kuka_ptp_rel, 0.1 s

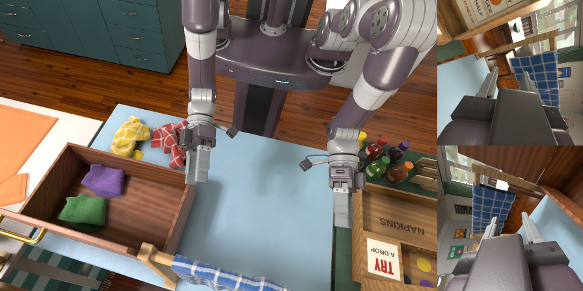R joints -12 26 31 116 0 -66 62, 551 -82 1079, 93 20 -31, -16 -52 -84, 50. L joints 10 49 -1 134 -1 -74 59, 552 274 1054, 94 16 -31, 35 -46 82, 50. Torso joints 790. Base. Camera 810 39 1657, -53 -14 -84, -27 96 1

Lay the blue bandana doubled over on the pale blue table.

R: PTP_REL {A1 -0.39, A2 1.92, A3 0.48, A4 -2.22, A5 -0.11, A6 -2.59, A7 2.51}
L: PTP_REL {A1 -0.29, A2 1.84, A3 0.41, A4 -1.71, A5 -0.37, A6 -2.93, A7 2.19}
